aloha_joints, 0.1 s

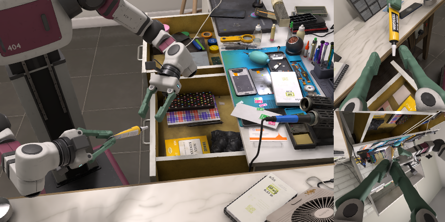R joints 42 -1 55 -109 94 130, 461 79 289, -23 90 -38, -83 2 55, 3. L joints -6 44 99 -75 54 -80, 413 227 267, 54 -76 -37, -84 -53 -13, 40. Torso joints 714. Camera 1134 -56 963, -68 31 -67, 48 88 -7
[-0.108, 0.764, 1.734, -1.301, 0.941, -1.394, 0.40, 0.738, -0.021, 0.955, -1.897, 1.635, 2.272, 0.03, 0.714]

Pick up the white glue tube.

[-0.116, 0.756, 1.698, -1.236, 0.984, -1.631, 0.27, 0.722, -0.024, 0.949, -1.880, 1.635, 2.363, 0.00, 0.714]
